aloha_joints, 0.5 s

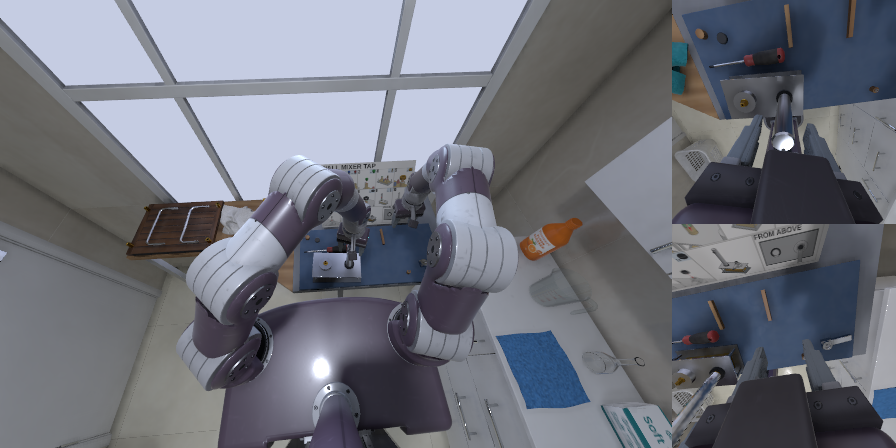R joints 16 27 48 73 0 31 -15, 456 -301 200, 1 0 -100, -1 -100 0, 52. L joints -43 35 27 90 0 29 23, 355 -90 216, -1 0 -100, -34 -94 0, 59. Torso joints 934. Base. Camera 12 -8 926, 53 -4 -84, -9 -100 0
[-0.757, 0.606, 0.471, 1.573, 0.005, 0.498, 0.404, 0.63, 0.273, 0.472, 0.837, 1.280, 0.001, 0.536, -0.261, 0.55, 0.934, 0.000, 0.000, 0.000]

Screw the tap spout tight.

[-0.757, 0.604, 0.472, 1.575, 0.007, 0.498, 0.413, 0.27, 0.273, 0.472, 0.837, 1.279, 0.001, 0.536, -0.261, 0.55, 0.934, 0.000, 0.000, 0.000]
